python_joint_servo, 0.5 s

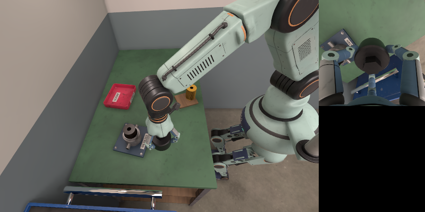R joints -31 25 88 -6 59 -83, 448 270 140, 0 -1 -100, -44 90 0, 71, tips 0 -43 146, 37 22 146, -38 22 146. Torso joints 227. Base. Camera 371 524 671, 17 -60 -78, -98 -19 -6
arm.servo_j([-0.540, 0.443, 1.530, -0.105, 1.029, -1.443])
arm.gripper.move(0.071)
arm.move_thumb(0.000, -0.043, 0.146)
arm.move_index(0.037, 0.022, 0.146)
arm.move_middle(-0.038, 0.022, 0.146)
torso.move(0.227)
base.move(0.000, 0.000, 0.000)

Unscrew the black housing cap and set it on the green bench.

arm.servo_j([-0.538, 0.547, 1.633, -0.119, 0.828, -1.311])
arm.gripper.move(0.056)
arm.move_thumb(0.000, -0.011, 0.135)
arm.move_index(-0.003, -0.001, 0.127)
arm.move_middle(0.001, -0.002, 0.127)
